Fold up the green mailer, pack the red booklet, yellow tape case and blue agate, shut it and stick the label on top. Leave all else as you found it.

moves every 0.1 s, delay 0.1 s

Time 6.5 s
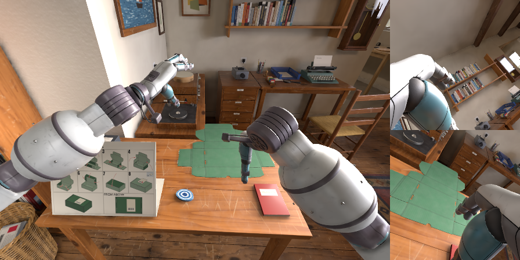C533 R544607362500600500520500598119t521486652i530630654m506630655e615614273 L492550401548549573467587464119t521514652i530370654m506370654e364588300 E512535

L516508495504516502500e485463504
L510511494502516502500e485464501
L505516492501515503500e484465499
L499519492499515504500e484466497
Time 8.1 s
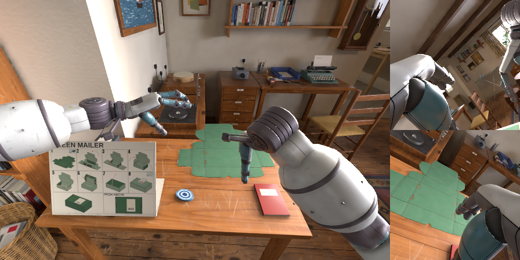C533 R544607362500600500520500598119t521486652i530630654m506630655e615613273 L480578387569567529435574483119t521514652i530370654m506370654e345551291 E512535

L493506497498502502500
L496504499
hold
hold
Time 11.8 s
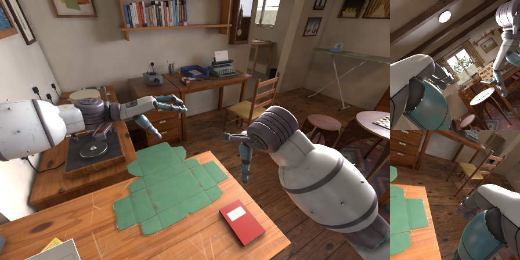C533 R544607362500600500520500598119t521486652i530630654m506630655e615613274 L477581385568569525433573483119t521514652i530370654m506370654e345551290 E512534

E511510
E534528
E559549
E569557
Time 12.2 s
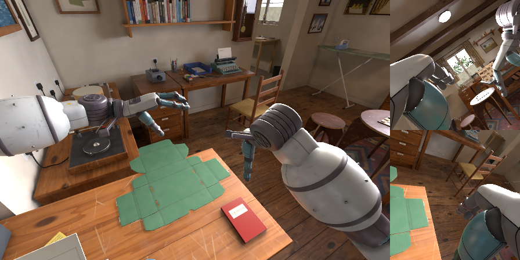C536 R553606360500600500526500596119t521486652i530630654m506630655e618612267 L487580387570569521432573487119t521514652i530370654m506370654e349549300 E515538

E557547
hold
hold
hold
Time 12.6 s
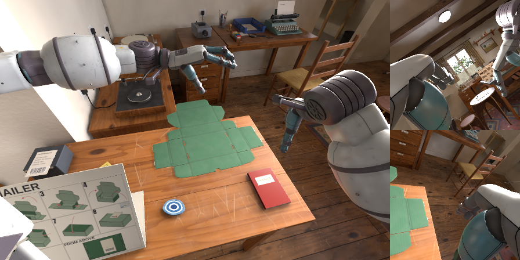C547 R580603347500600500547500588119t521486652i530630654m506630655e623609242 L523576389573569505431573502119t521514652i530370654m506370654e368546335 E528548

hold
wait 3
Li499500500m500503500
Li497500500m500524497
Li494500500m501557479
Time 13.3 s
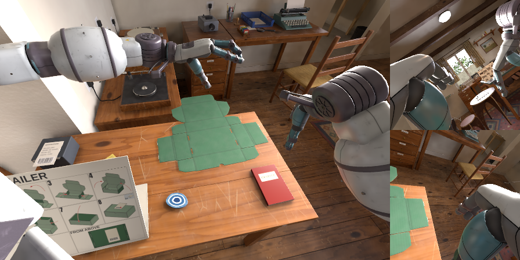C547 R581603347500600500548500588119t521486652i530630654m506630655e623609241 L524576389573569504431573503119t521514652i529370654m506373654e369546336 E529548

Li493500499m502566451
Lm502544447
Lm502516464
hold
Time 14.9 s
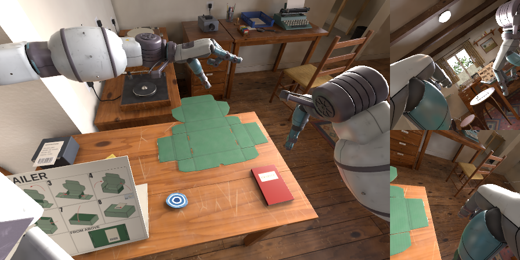C547 R581603347500600500548500588083t521486652i522626654m509554594e623609241 L524576389572569504431572503083t521514652i522374654m508446593e369545336 E529548

R489517518500486500500 L485526495498497509500
R486520523500482500500 L482534493497497512500
R484525527500478500500 L479540492497497514500
R483528531500475501500 L477544492497496516500
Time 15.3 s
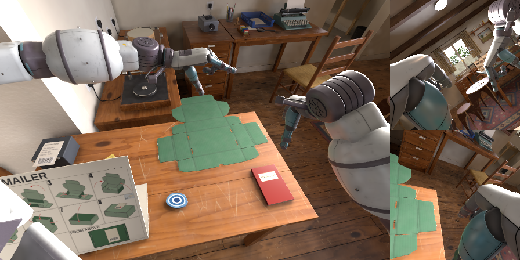C547 R577609354500600500529500596083t521486652i522626654m509554593e622609243 L518588386562578505422562498083t521514652i522374654m508446593e366542334 E529548

R481530532501474501500 L475546491497495516500
R481529533501474501500 L475545491497495517500
R481529533501473501500 L475546492497496517500
R481529533501473501500 L476545492497496517500
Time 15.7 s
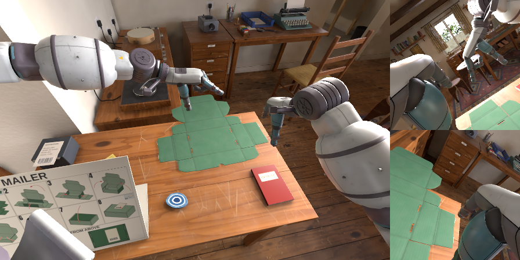C547 R570621367500600499493501600083t521486652i522626654m509554593e619609247 L507606383544590505411544491083t521514652i522374654m508446593e364537332 E529549

R481531533501474501500 L476547492497496517500
R481530533501474501500 L476546492497495517500
R481528532501474501500 L476546492497496517500
R482528531501475501500 L477545492497496517500e505503505
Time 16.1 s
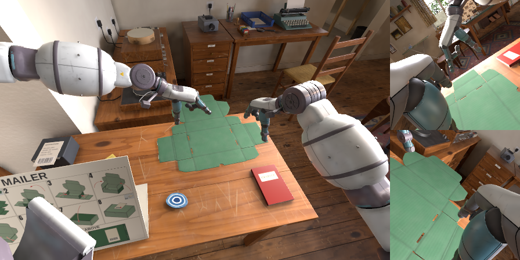C547 R562633380500600499458501591083t521486652i522626654m509554593e613608257 L497625380522597503404522484083t521514652i522374654m508446593e365534333 E529549

R484528527501479501500 L479543493498496515500e506511505
R487527522501483500500 L482540494498496513500e504513504
R491526514501489500500 L488534496499498508500
R495522508501493500500 L493529497499499505500
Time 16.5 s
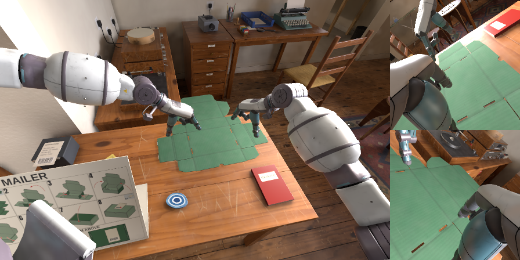C547 R556644390500600500435501576083t521486652i522626654m509554593e605606266 L488642377503600500402503478083t521514652i522374654m508446593e367538335 E529548

R499520503 L497523499
R500518501 L499521499
R500518500 L500519500
R500517500 L500519500e503510502
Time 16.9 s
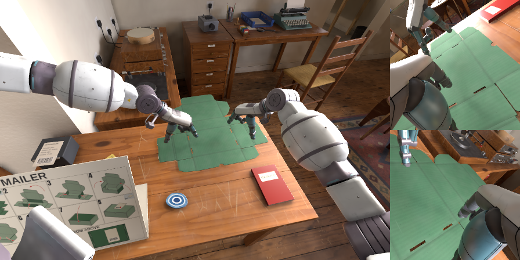C547 R556652391500600500432500573083t521486652i522626654m509554593e603608266 L486652376500600500403500478083t521514652i522374654m508446593e370541337 E529548

R500516499 L500517500e502511501
R500514499 L499515500
R496509494500502500500 L495509500501502500500
R492506489499505500500i500505498 L489508501500505501500i500495498
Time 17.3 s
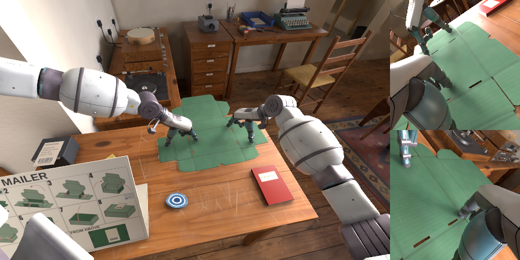C547 R556657392500600501432499573083t521486652i521626654m509554593e602611265 L487657377501600500402501478084t521515652i521374654m508446593e371544338 E529549

R486506481499509500500e507512482 L481508503500509501500i500495498
R481506476499512500500i501505499 L476508505499511501500
R478506472499513500500t504501501i502505499 L472507504499513500500i501495499
R477506471499513500500 L473507504499513500500
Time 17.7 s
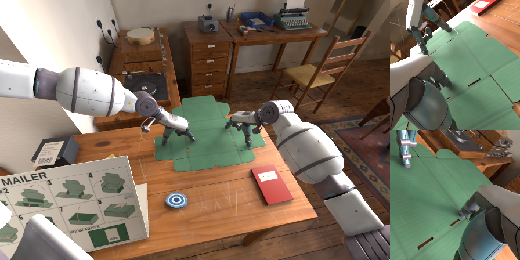C547 R550657384500600501442500581085t518486651i520630652m509554593e604616258 L480657378500600500401500490083t522512652i521371653m508446593e367544335 E529549

R477505472499513500500t506500501i503502500 L474507504500513500500t498502499
R477505473500513500500 L476507504500513500500t498503499
R480505477500510500500t506500500i502501500 L480507504499511499500t498504499
R485504483500508500500i501499500 L486505502499509499500
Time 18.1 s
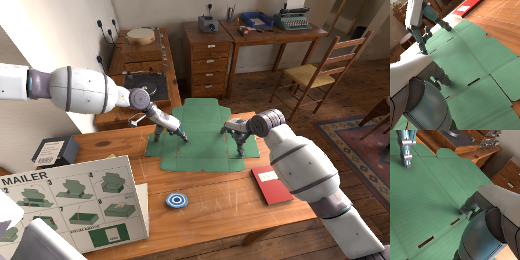C547 R541657373500600500457500590087t520486652i522632652m509554593e603622249 L471657379499600501400499507084t522511653i521368652m508446593e364545332 E529549

R491498491i500498501 L491499502t498505498i502500500
R496490497 L496492501i502501501
R499479500 L499480501
R500469500t498500500i499498500 L500470500t500499501i499502501
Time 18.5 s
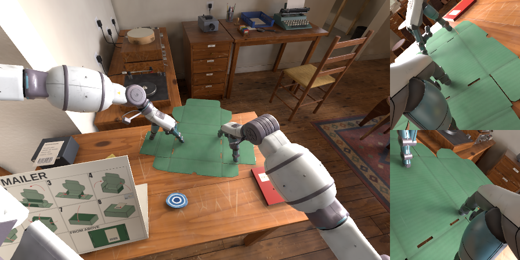C547 R538655369500600500461500592086t525486652i523631652m509554593e603623248 L468655379500600500401500512089t521516651i523368652m508446593e363544330 E529549

R500464499t497500500i499499500 L500464499t501498501
R500465499 L500466499t501498501e493490493
R500478500 L500478500e496492496
Rt499500500 L500491501
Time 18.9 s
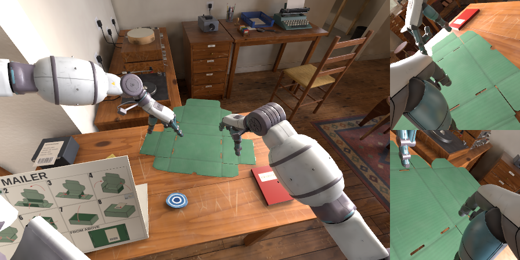C547 R538641369500600501461500592085t522486652i522630652m509554593e604619252 L468642380500600501401500512086t521514652i522370653m508446593e359541327 E529548

hold
hold
hold
hold
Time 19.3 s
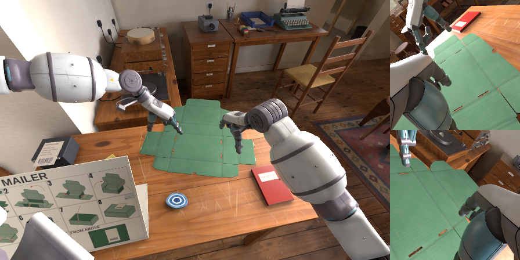C547 R538641369500600500461500592085t521486652i522630652m509554593e604619252 L468641379500600500401500512085t521514652i522370653m508446593e359541327 E529549

hold
hold
hold
R500500500
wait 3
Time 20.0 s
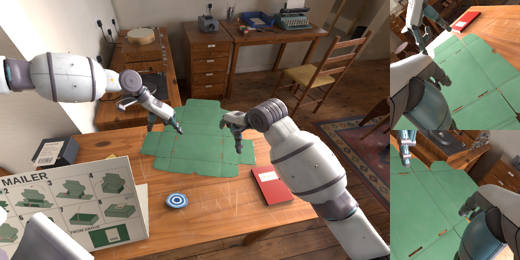C547 R538641369500600500461500592085t521486652i522630652m509554593e604619252 L468641379500600500401500512085t521514652i522370653m508446593e359541327 E529548

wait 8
R495497491504500502500t500508502i500491502 L508499501498500498500t500498501i500502501
R490492481508499504500t500511502i500488502 L516499503496500497500t500495501i500505501
R484488468514498507500t500513501i500487501 L525498504494499495500t500492502i500508502
R480484461518497509500t500511500i500489500 L531497506493498494500t500490501i499508501
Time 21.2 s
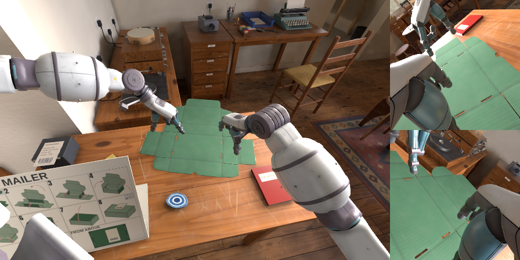C547 R535638364495599510461489591068t521497654i522617654m509554593e606623243 L474641380504600495401504512076t521509653i522379655m508446593e363542330 E529548

R475484453521497511500t500510500i500490500 L538496507491498492500t500489500i499506499
R473481450523496512500t500510500i500490500 L543495508489498491500t500492500i499504498
R472482449524496512500t500511500i500489500 L545496509488497491500i500503498
R472483450524497512500t500511500i500489500 L545496509489497491500t500497498i500504499
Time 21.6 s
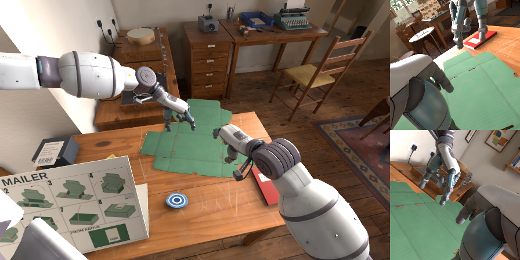C547 R524630346480590539460456581048t521510653i522603654m509554593e606634216 L490639382515597481402517507060t521498654i521388655m508446593e373546339 E529548

R470491454520499510500t500510500i500489500 L545497508489497491500t500494500i500507500e531514521
R468501461514502508500t500510500i500495500 L543500507490497491500t500491500i500509500e530514519
R471518481503507502500t500508500i500496500 L538505507491497492500t500490500i500510500
R478531500493512498500t500501500i500496500m500500499 L529513506493498493500t500490500i500511500
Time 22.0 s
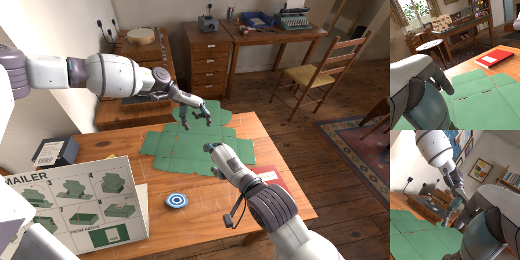C547 R512629332473579556468438572031t521522653i522594654m509554593e592644193 L508638385527591468404528500046t521489653i521398655m508446593e385552347 E529549

R483535511487513495500t501508498i502486498m500500497 L517519505495499496500t500490500i501511500
R486533512487511495500t500501500i500499500m500501500 L507523503t500490500i501511500
R490525509489509495500t500506500i500497500m500501500 L502520500t500491500i501511500
R494518506492506496500t500498501i499506501m500500501 L500515499t500491500i501511500
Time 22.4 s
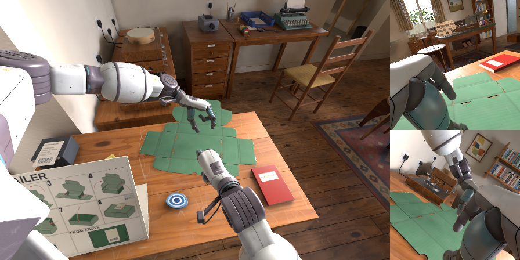C547 R507642335486588545476453585024t522526653i522588654m509555592e571652195 L513646385530588464405532498027t521477653i522412655m508446593e391558349 E529549

R497509503496504498500t500498500 L500508499t500490500i501511500
R499504501 Lt500489500i501511500
Lt500489500i501505500
Lt500489500i501505500
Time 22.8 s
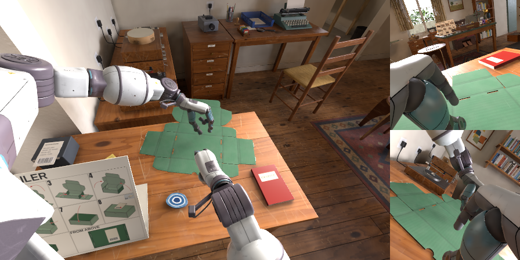C547 R506645336489590543479456587028t521525653i522591655m509554593e567653197 L513648386530588464405532498008t521464654i524425655m508446593e392559349 E529549

Lt500498499i500504499
Lt501490496i502515496m500500497
Lt500497500i500501500m500499500
L504506498t500497500i500501500
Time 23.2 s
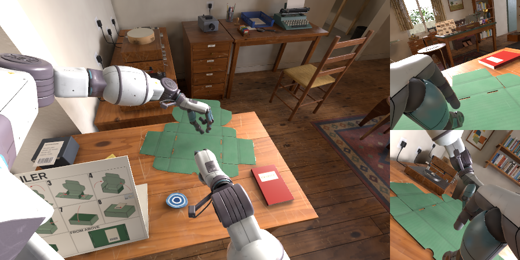C547 R506645336489590543479456587028t521524653i522591655m509554593e567653197 L513648386530588464405532498000t522455652i525434653m508446591e392559349 E529548

L510512497t501489497i502508497m500500498
L510518497t500501501i500497501m500500501
L505519500t500499500i500499500m500500501
L500520500t500502501i499498501m500500496
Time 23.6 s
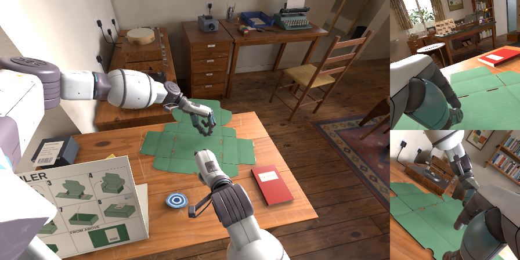C547 R506645336489590543479456587028t521524653i522591655m509554593e567653197 L516654385530588464405532498000t522453652i525432654m508445592e395563350 E529548

L500519499t500502501i499497501m500500501
L499515500
L501514499500500500500t497508503
L502513498t495511503
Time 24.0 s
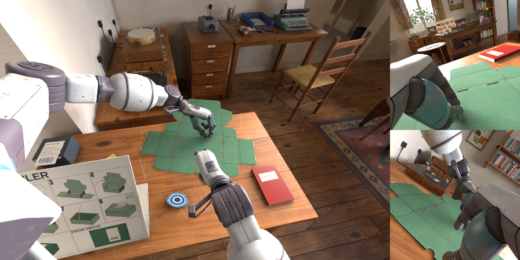C547 R506645336489590543479456587028t521524653i522591655m509554593e567653197 L516656386531588465405532498000t526447651i524428655m508445593e397565351 E529548

Lt494513503
Lt493515504
R501505502 Lt492516504
R502516502 Lt491517504
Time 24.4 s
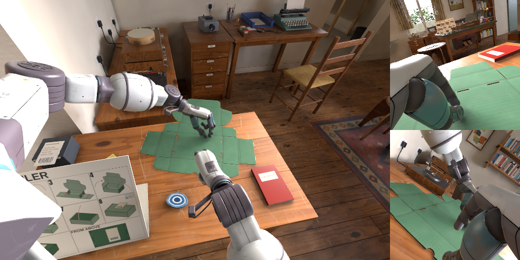C547 R506645336489590543479456587028t521524653i522591655m509554593e567653197 L516656386531588465405532498000t525448651i524428655m508445593e396565351 E529548

R502525502 Lt490519504
R502525504 Lt489520504
R501518507 Lt489521504
R502509512 Lt489522504
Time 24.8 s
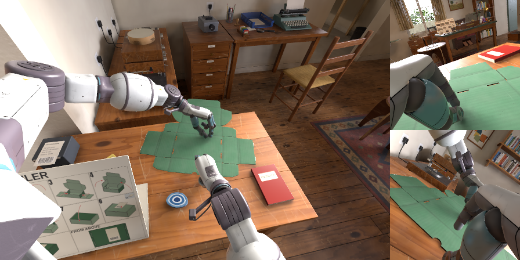C547 R507653337489590543479456587026t522526653i522591655m509554593e567653195 L516656386531588465405532498000t524450651i524429655m508445593e396564351 E529549

R502506516e505499514 Lt489522504
R502505519t499497501e505499516 Lt489523504
R502504518t499496501e503499513 Lt489524504
Re500500507 Lt488525504
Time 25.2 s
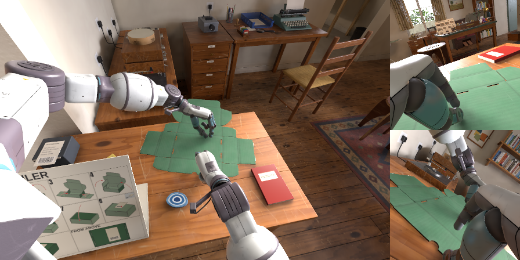C547 R507653342489590542479457588028t523524653i522591655m509554593e568652200 L516655386531588465405532498000t523451652i524429655m508445593e396564351 E529549

R502506508t498499501
Rt496501500 Lt488525503
Rt496501500 Lt488526503
Rt495502500 Lt488527503
R501505505501499499500 Lt488528503
R501503505t495503500
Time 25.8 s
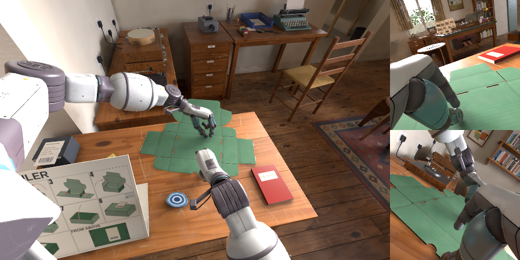C547 R507653343489590542479457588030t524522654i522591655m509554593e569652202 L516655386531588465405532498000t522452653i524429655m508445593e396564352 E529549

R502501504502499500500t495503499 Lt488529503
R502499503504500501500t494504499 Lt488530503
R502495502505500501500t494505499
R502490502506500501500t494506499 Lt487531502
